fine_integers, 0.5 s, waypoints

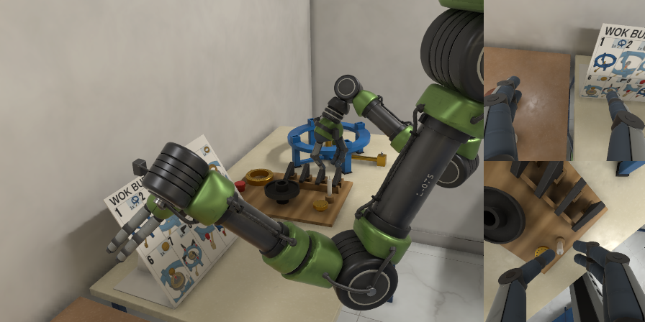R 458 -280 136, 2 -9 -100, -63 -77 6, 27, tips 0 -23 145, 12 21 146, -12 22 147. L 590 400 286, 67 0 -74, 0 -100 0, 126, tips 0 75 145, 12 -74 147, -12 -74 147. Base. Camera 73 916 719, 46 -79 -41, -88 -47 -8
45834,-28046,13641,28833,-10292,694,2712,0,-2273,14548,1152,2123,14614,-1151,2175,14663,59025,40028,28614,-29312,0,-11261,12610,0,7518,14543,1152,-7408,14653,-1151,-7408,14653,0,0,0

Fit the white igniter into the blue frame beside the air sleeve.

45176,-26390,13457,28870,-10416,450,2759,0,-2299,14554,1151,2157,14624,-1151,2162,14632,59034,40013,28616,-29315,3,-11264,12610,0,7519,14542,1152,-7410,14652,-1151,-7410,14652,-1,-15,1
